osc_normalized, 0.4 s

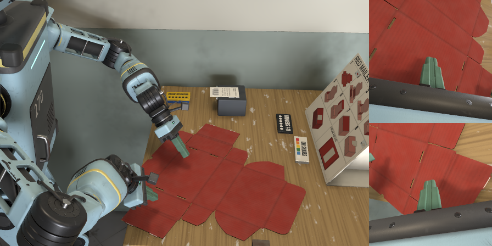R 376 -157 61, 49 35 -80, 6 -93 -36, 0. L 483 27 64, 49 -42 -76, -34 -90 27, 0. Base. Camera 412 -1010 917, 6 82 -58, 100 -8 -1

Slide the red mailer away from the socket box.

[-0.017, 0.017, -0.198, 0.000, 0.000, 0.000, 1.00, -0.006, -0.076, -0.209, 0.000, 0.000, 0.000, 0.99, 0.000, 0.000, 0.000]
